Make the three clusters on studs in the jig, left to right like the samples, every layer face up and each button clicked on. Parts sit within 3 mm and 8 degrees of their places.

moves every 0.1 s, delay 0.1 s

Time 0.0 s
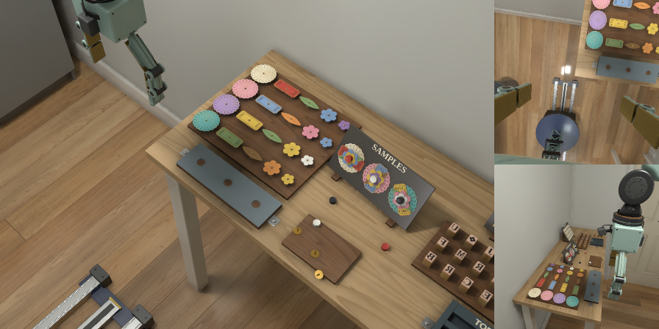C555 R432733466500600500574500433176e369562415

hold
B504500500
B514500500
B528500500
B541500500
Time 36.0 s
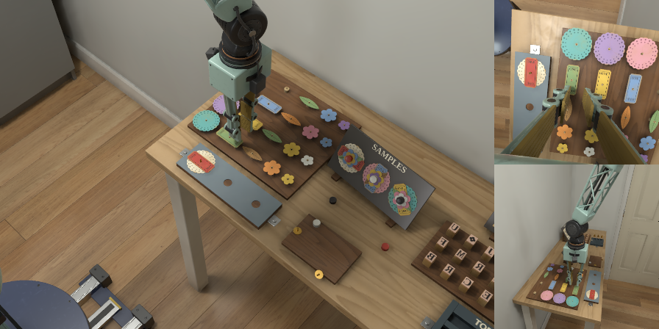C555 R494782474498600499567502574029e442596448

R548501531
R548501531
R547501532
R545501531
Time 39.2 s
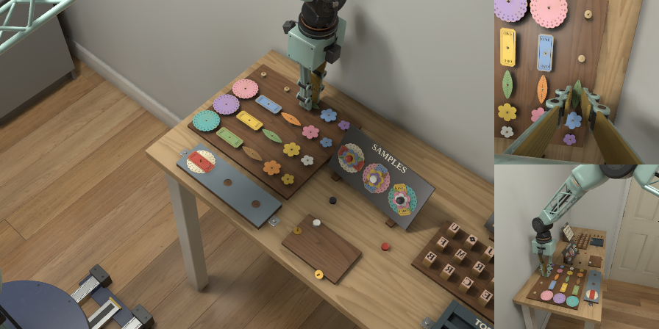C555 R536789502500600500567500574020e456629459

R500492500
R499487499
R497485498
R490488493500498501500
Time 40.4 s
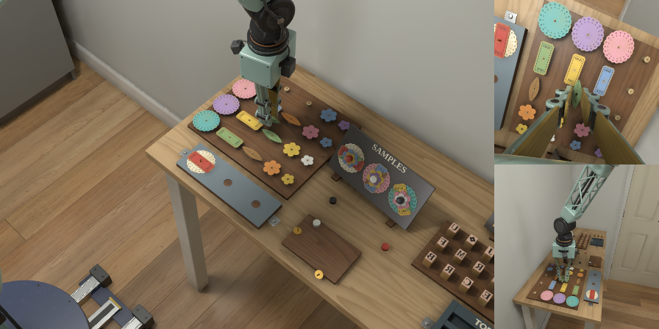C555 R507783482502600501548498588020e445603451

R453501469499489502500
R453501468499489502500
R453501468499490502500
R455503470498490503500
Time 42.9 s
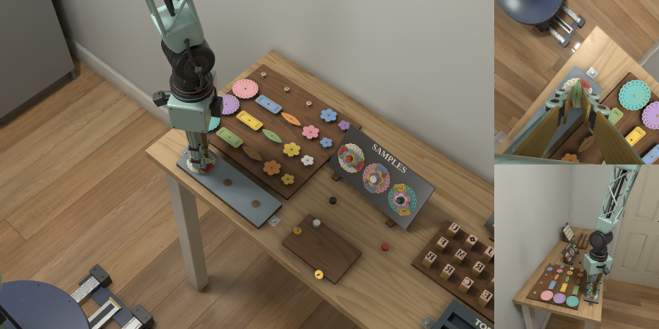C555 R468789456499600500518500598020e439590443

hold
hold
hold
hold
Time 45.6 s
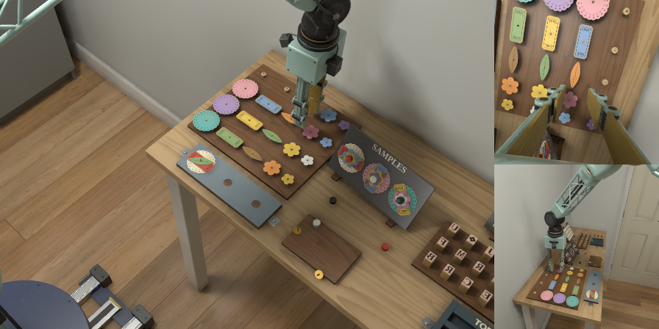C555 R535782486497600499561502579048e457620449

R527501512501505497500
R516501508501503497500
R508501504
R503501502
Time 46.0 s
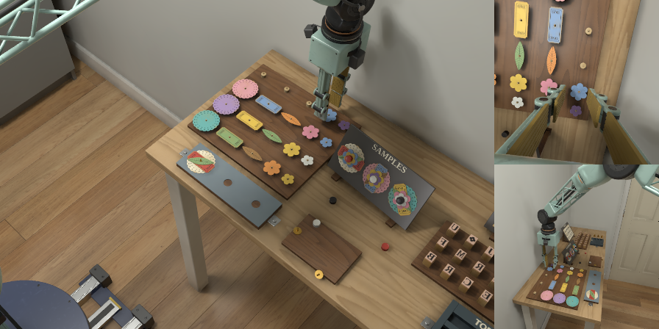C555 R547782491498600500567501574048e461630451

hold
hold
hold
R500502500500501500500
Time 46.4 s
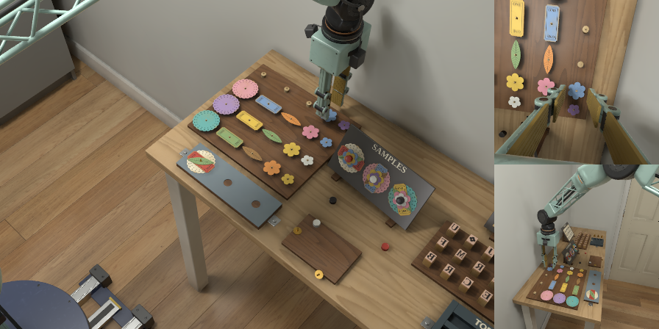C555 R548782491500600500567500574048e460630451

R500505500
R500509500
R500511500
R500511500
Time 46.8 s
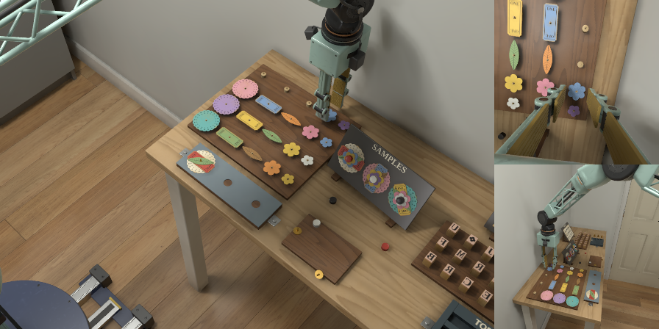C555 R548784491500600500568500573048e461631451

R500509500
R500507500
R500505500
hold
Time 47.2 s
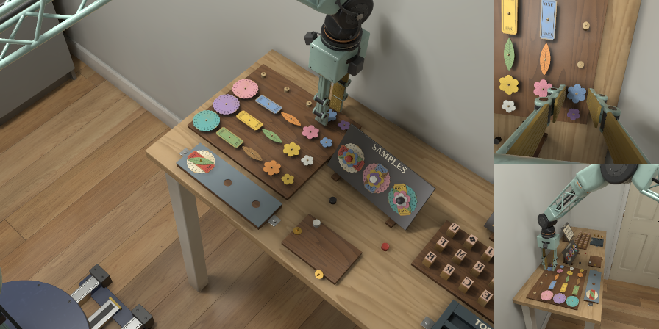C555 R548788491500600500568500573048e462633452

hold
R500499500500500500489
R500500500
hold
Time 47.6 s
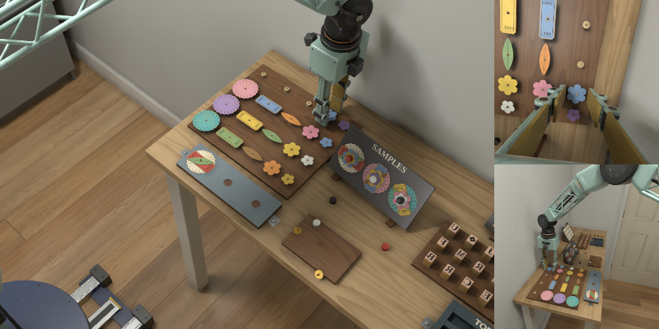C555 R548789491500600500568500573048e462634452

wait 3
R500500500500500500496
hold
hold
R500496500
R500491500
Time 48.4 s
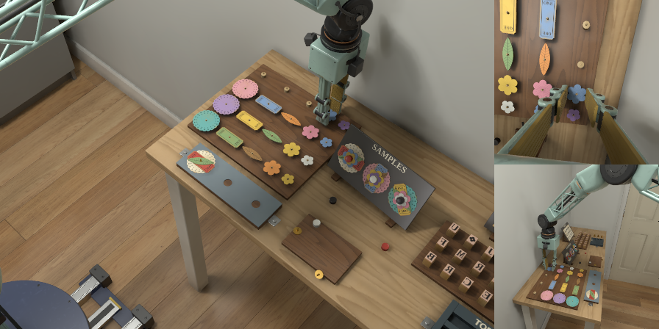C555 R548789491500600500568500573039e462634452

R499486500
R497485499
R489489495
R480494491
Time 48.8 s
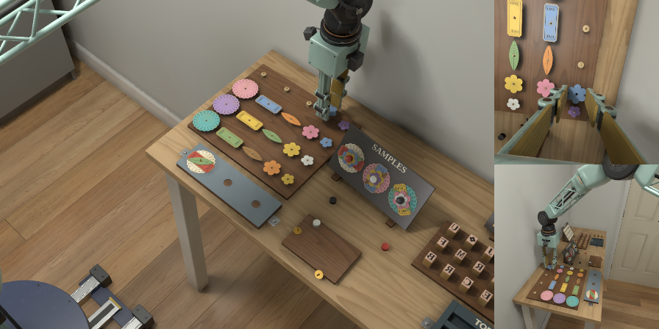C555 R547783491500600500568500573039e461630451

R468498486
R459498482
R453499479
R452500479
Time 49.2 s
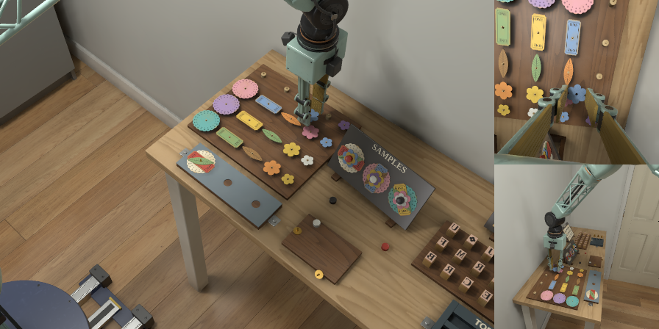C555 R533782485502600501568498573039e456618449

R451500479
R452499479
R452500479
R452500479
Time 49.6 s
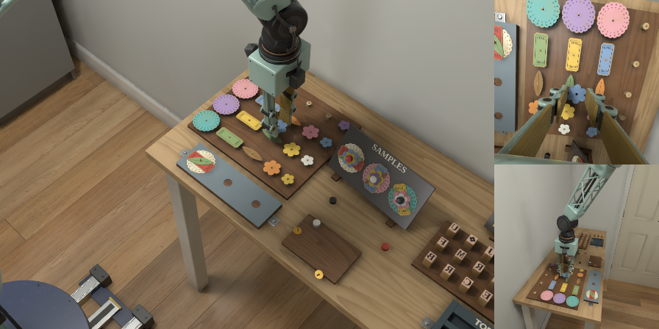C555 R513782476502600501568498573039e448604446

R452500479
R452500479
R451501479
R452501480
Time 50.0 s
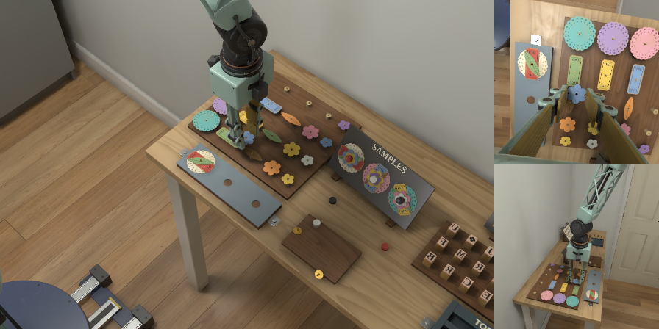C555 R493782467502600501568498573039e442594443

R454503480
R457506481
R464508484
R473507488
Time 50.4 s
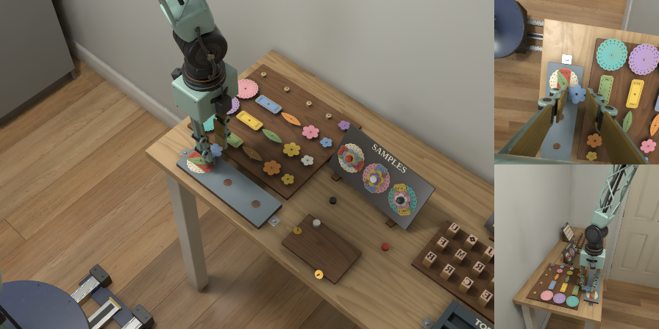C555 R473784459502600501568498573039e438588442

R484505493
R493503497
R498501499
hold
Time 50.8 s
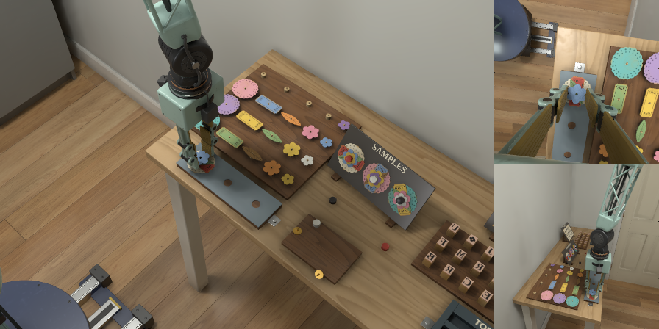C555 R467786456500600500568500573039e437588442

hold
hold
R500502501
R500503501
R500505500
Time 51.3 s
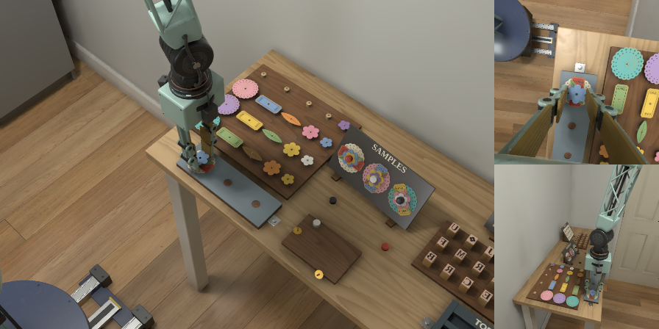C555 R467786456500600500568500573039e438588442

R500506500
R500506500
R500504500
hold
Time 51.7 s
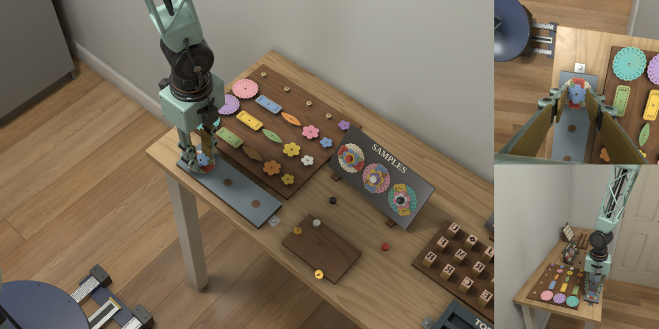C555 R467788456500600500568500573039e439590443

hold
R500500500
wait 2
R500500500500500500510
R500500500500500500505
hold
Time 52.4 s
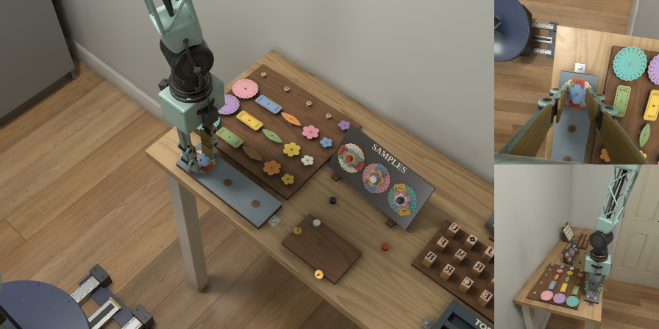C555 R467789456500600500568500573039e439590443

hold
hold
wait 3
R500496500
R501492500
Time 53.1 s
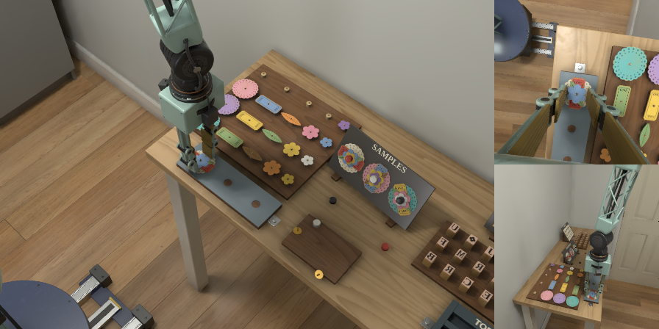C555 R467789456500600500568500573044e439590443

R501486500
R503485499500500500493
R510489497500502500500
R521495494500504500500
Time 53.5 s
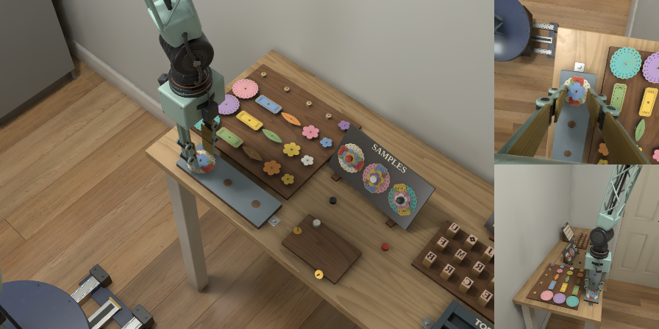C555 R468784456500600500568500573044e437586441

R534499491500506501500
R543500488500507500500
R549500486500508499500
R551501486500508499500
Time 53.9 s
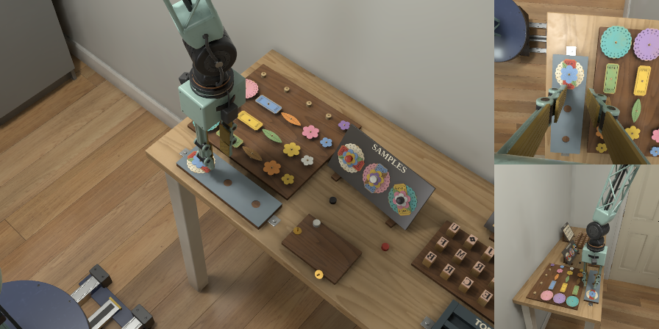C555 R481782453499600500573501568044e441588436

R551500486500509498500
R551500487500509498500
R548500487500508498500
R546501487499507498500
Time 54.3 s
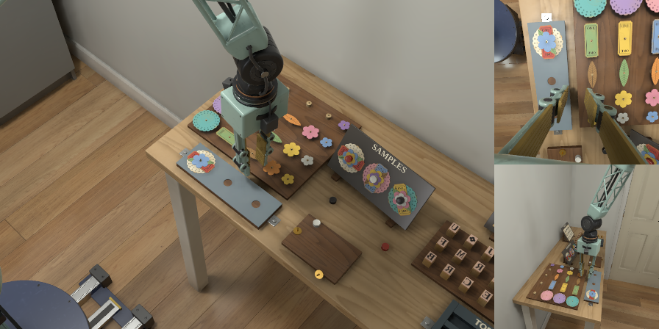C555 R502782447498600501581501558037e449595429

R538501489499506498500
R528501492500505497500
R517501495500503497500
R508500498
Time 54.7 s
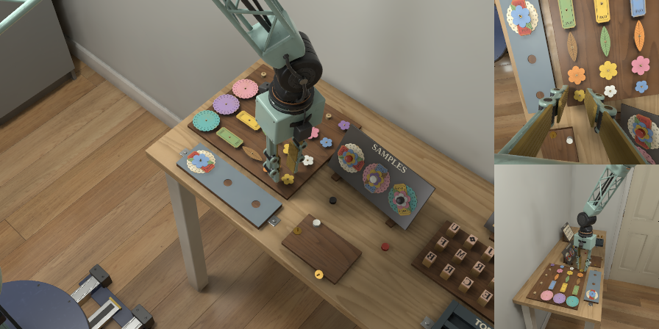C555 R518783443498600500586502550037e454601424

hold
hold
hold
R500500500500501500500
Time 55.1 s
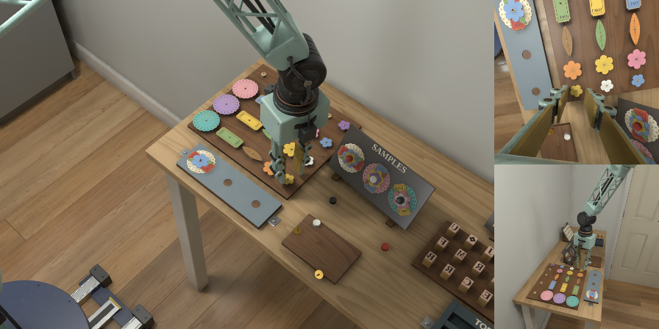C555 R520783442500600500587500550037e455601424

hold
R500500500500500500500
hold
R500502500
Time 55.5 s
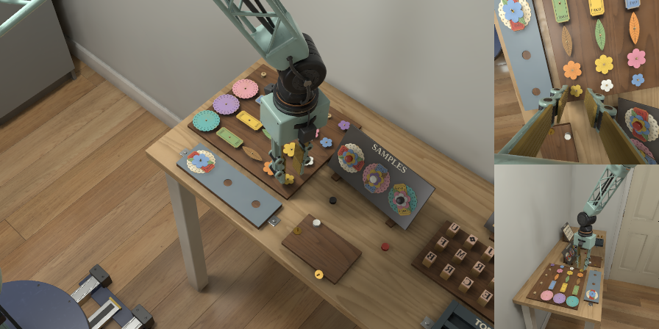C555 R520783442500600500587500549037e455601424

R500505500
R500509500
R500511500
R500511500
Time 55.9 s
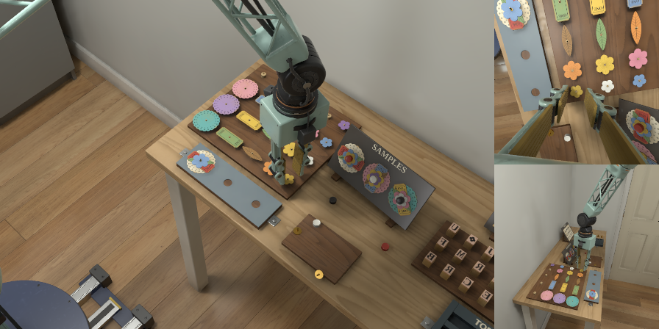C555 R520784442500600500587500549037e456603424

R500509500
R500506500
R500504500
R500502500
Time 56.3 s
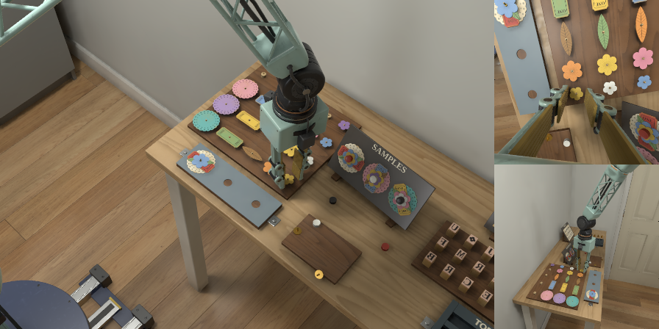C555 R520788442500600500587500549037e457605424

hold
R500500500500500500488
hold
hold
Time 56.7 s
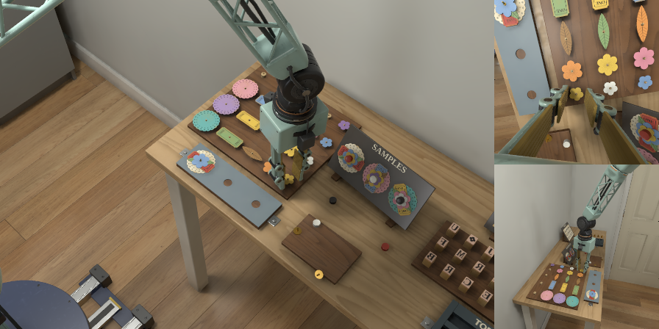C555 R520789442500600500587500549033e457606425

hold
hold
R500500500500500500496
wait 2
R500496500
R500492500
R499487501
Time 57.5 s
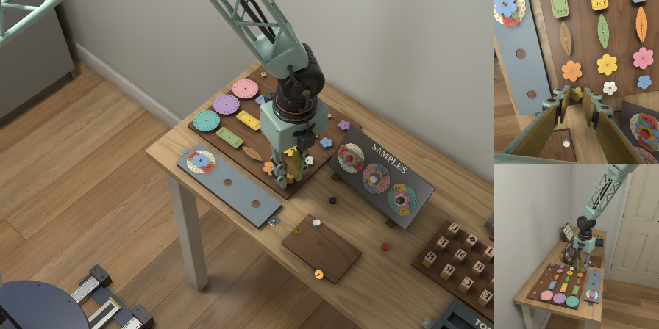C555 R520788442500600500587500549028e457605424

R497485501
R489488503
R479494505
R467499509
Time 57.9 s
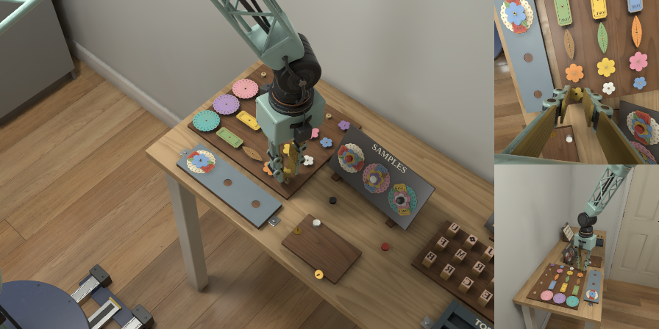C555 R517783443500600501587500549028e454601424

R457499512
R451499514
R450500514
R450500513
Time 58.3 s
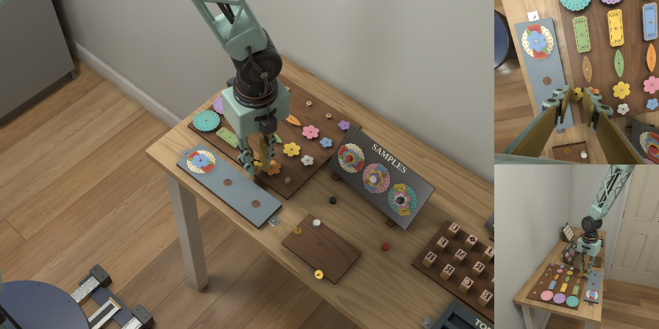C555 R499783448502600500587498549028e448594429

R450501513
R452503513
R455505512
R463507510
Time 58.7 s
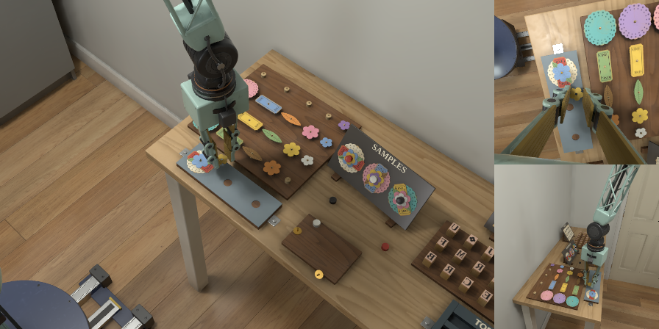C555 R478783453502600500587498549028e440588436

R472507507
R484505505
R493503502
R498501500
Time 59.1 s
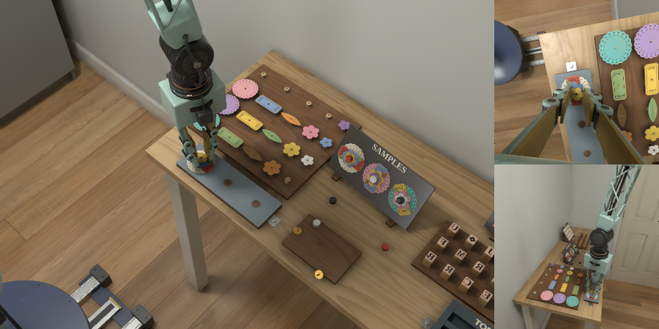C555 R468786456501600500587499549028e438588442

hold
hold
hold
R500501501
R500502501
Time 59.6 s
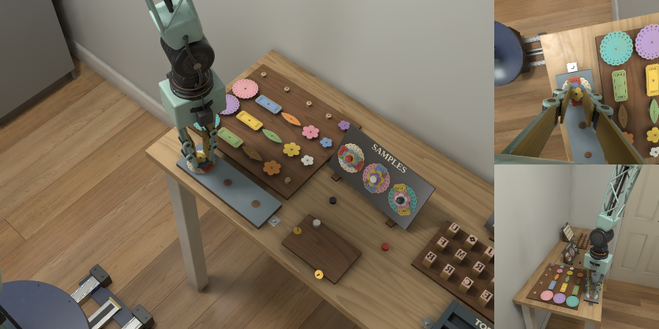C555 R468786456500600500587500549028e438588442

R500503500
R500503500
R500503500
R500503500
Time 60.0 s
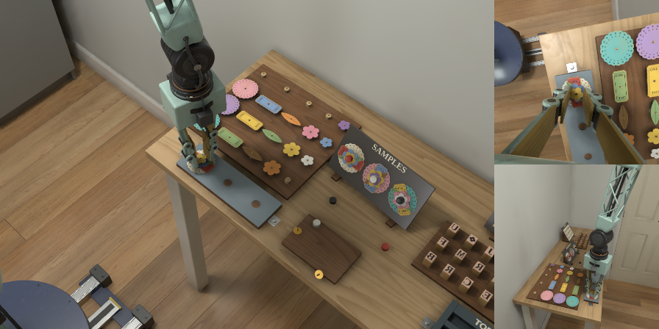C555 R468787456500600500587500549028e438589442

hold
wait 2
R500500500500500500510
R500500500500500500505
hold
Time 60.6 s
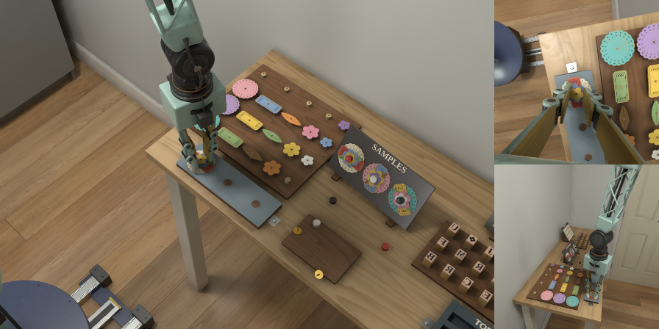C555 R468788456500600500587500549028e439589442

hold
hold
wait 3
R500497500
R500493500
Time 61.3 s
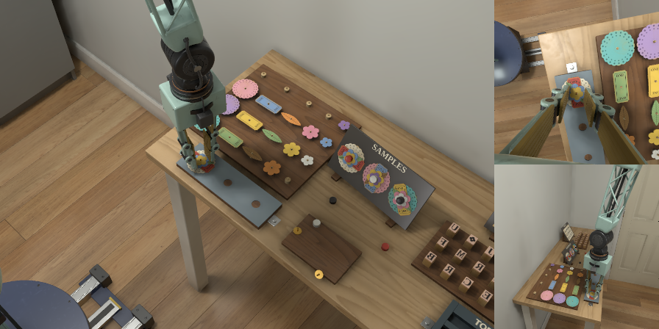C555 R468788456500600500587500549033e439589442

R500489499
R503487498500500500494
R511490494500501500500
R521495489500503500500
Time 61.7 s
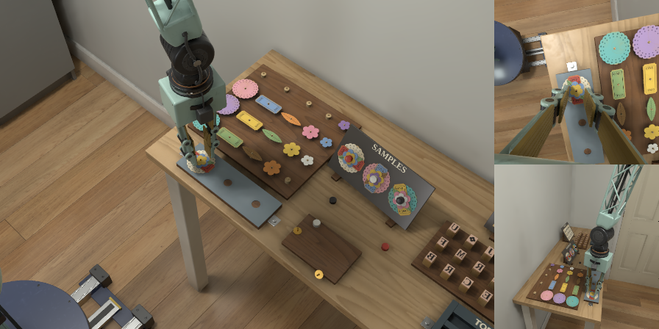C555 R469783456500600500587500549031e437586441

R534500482500505500500
R543500476500506500500
R549500473500506500500
R550500472500506500500
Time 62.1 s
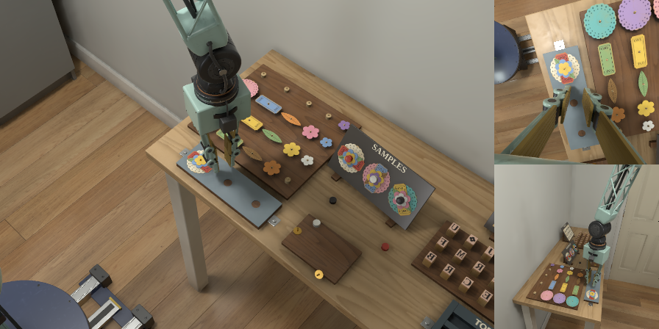C555 R483782448499600501590500543027e441588433

R549501473499506499500
R550500472499507498500
R550500473499507498500
R550501472499506498500
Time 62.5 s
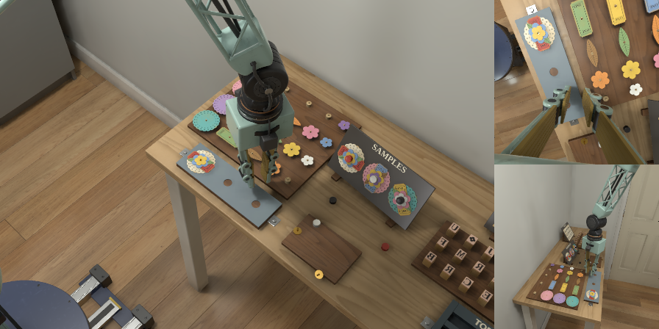C555 R504782436498600501594501534027e450594422

R550501472499506498500
R550500472500507498500
R550500472500507498500
R550501473499506498500
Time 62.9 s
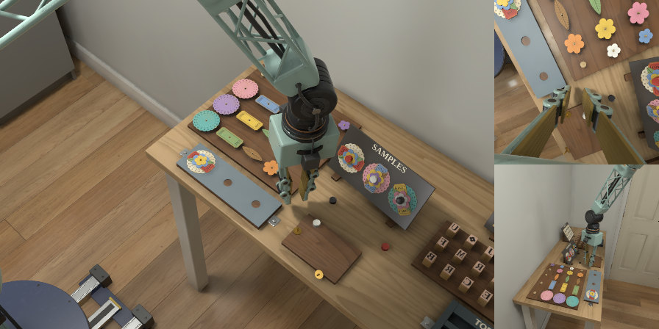C555 R525782424498600501597502525027e457601413

R550501473499506498500
R550501473499506498500
R550501473499506497500
R550502473499507497500
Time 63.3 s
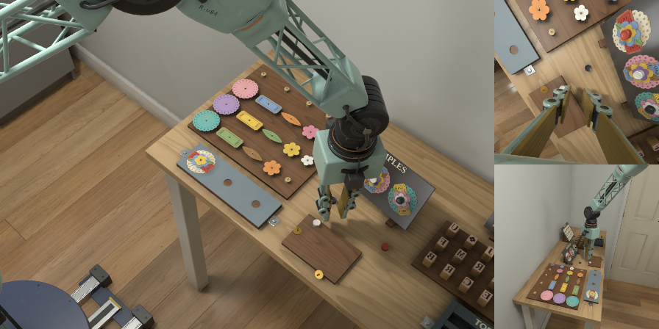C555 R546782413498600501599502517027e465612404

R549503474500507498500
R546504475500506498500
R538506480499504497500
R528506485499503497500
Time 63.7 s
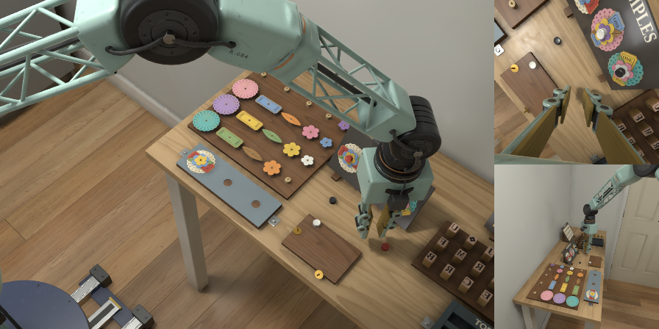C555 R566783402497600501600503507027e473626397

R517505492
R509503496500501498500
R503501500
hold
